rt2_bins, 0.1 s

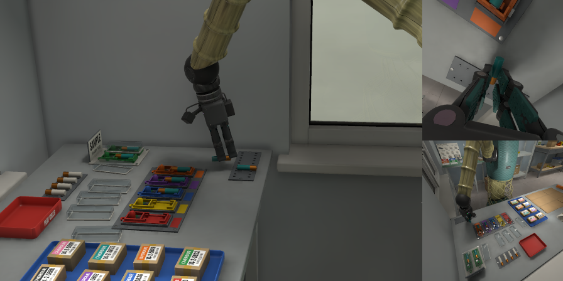R 708 -564 49, -20 -11 -97, 44 -90 0, 13. Base. Camera 188 883 655, 34 -87 -35, -94 -35 -4

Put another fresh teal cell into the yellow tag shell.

0 129 134 136 128 128 144 255 128 128 128
